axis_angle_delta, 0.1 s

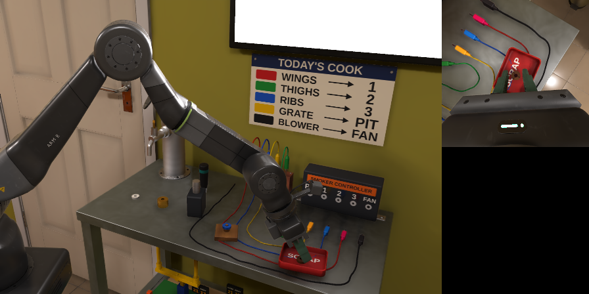R 140 -683 31, 9 -45 -89, -98 -20 1, 30. Camera -612 -515 596, 92 3 -38, 3 -100 1

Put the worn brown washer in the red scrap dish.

position: 0.9 1.5 2.6; rotation: 0.44 0.00 0.90 1.4; gripper: 3.4
